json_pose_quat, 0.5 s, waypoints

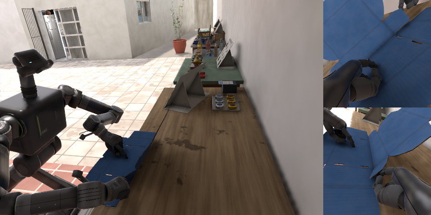R 559 -249 22, -25 25 -94, 48 87 11, 0, tips 32 78 94, 28 110 122, 6 40 64, -10 37 58, -22 37 55. L 446 20 -7, 22 -6 -97, -95 20 -22, 0, tips 33 -78 94, 28 -112 120, 5 -40 64, -10 -38 59, -22 -38 54. Base. Camera 910 -783 664, -22 88 -42, 97 21 -8
{"right": {"position": [0.559, -0.249, 0.022], "rotation": [0.153, -0.237, -0.955, -0.095], "gripper": 0.000, "thumb": [0.032, 0.078, 0.094], "index": [0.028, 0.110, 0.122], "middle": [0.006, 0.040, 0.064], "ring": [-0.010, 0.037, 0.058], "little": [-0.022, 0.037, 0.055]}, "left": {"position": [0.446, 0.020, -0.007], "rotation": [0.064, -0.626, 0.772, -0.093], "gripper": 0.000, "thumb": [0.033, -0.078, 0.094], "index": [0.028, -0.112, 0.120], "middle": [0.005, -0.040, 0.064], "ring": [-0.010, -0.038, 0.059], "little": [-0.022, -0.038, 0.054]}, "base": [0.000, 0.000, 0.000]}

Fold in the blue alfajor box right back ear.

{"right": {"position": [0.528, -0.203, 0.035], "rotation": [0.113, -0.261, -0.949, -0.135], "thumb": [0.033, 0.078, 0.095], "index": [0.030, 0.110, 0.121], "middle": [0.006, 0.040, 0.065]}, "left": {"position": [0.439, 0.023, -0.021], "rotation": [0.047, -0.621, 0.780, -0.061], "thumb": [0.032, -0.079, 0.095], "index": [0.026, -0.077, 0.126], "ring": [-0.010, -0.037, 0.060], "little": [-0.022, -0.037, 0.055]}}
